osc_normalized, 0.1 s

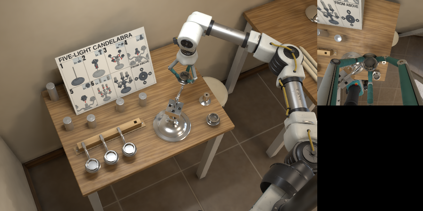R 614 -342 218, 3 -9 -100, -67 -74 4, 40, tips 0 -26 198, 22 13 199, -23 14 199. Base. Camera 100 443 1552, 32 -39 -86, -73 -69 4

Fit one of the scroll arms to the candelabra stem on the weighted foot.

[0.000, 0.000, 0.000, 0.000, 0.000, 0.000, 0.70, 0.000, -0.065, 0.016, 0.076, 0.039, 0.029, -0.084, 0.056, 0.036, 0.000, 0.000, 0.000]
